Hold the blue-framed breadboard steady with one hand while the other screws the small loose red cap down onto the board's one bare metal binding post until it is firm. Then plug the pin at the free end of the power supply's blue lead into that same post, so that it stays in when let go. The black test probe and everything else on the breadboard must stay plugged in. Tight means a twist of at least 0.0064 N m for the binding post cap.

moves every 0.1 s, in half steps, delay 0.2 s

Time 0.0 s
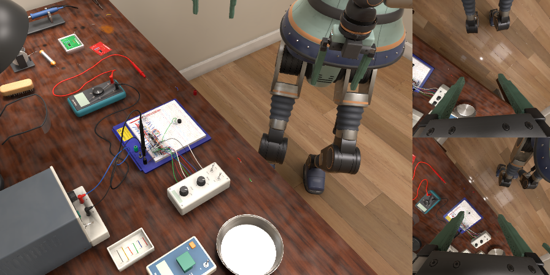C550 R507623457500600499599500483080e499569528 L578640411500600500599499484080e648586419

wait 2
R494502498498498502500
R488508496496496504500e502500504
R480512493494492506500e504498506
R470514489492488510500e506498508
R462518487492486514500e506498508
R454520486489482516500e506500512
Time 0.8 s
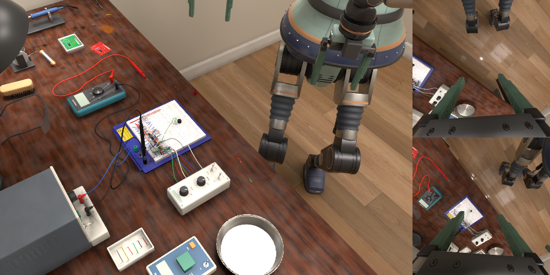C550 R503625455496600495599504489080e499569529 L578640411500600500599499484080e648586419

R448522486489478520500e507500516
R440524486487472524500e509500518
R436524488489468528500e511502522
R432524490489464530500e511502524
R430524494491458534500e513504526
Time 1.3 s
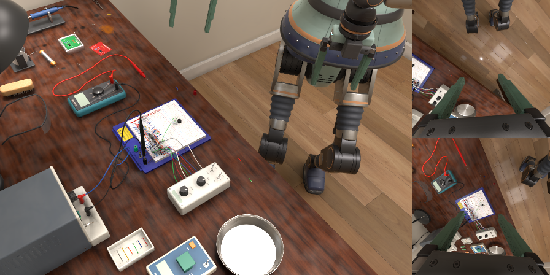C550 R488631451479596482597523510080e501569533 L578640411500600500599499484080e648586419

R432522496495452538500e513504528
R438522498497448540500e515506529
R446520502499444542500e517506533
R456522504502438544500e517510535
R466520501502434546500e519512535
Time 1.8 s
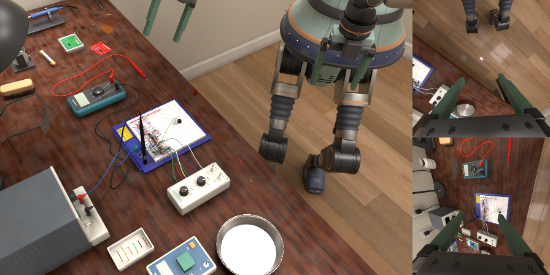C550 R470638450460584462569554548080e505571541 L578640411500600500599499484080e648586419

R476504487496432550500
R481472465488432558500
R488436446478434561500
R500410436472438559500e503524524
R516400441470442557500e503520520
